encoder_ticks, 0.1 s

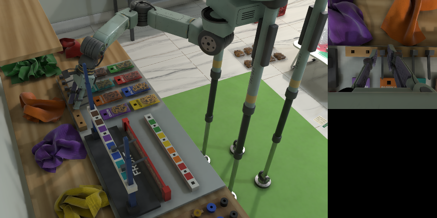R joints 62 91 -85 107 -105 77 44, 804 -69 832, 42 1 -91, 3 -100 0, 26. Torso joints 600. Base. Camera 915 1002 1742, -31 -67 -68, -91 42 0
2758,3080,1080,3270,856,2920,2554,26,600,0,0,2048

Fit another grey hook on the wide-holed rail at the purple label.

2759,3075,1071,3276,840,2914,2567,0,600,0,0,2048
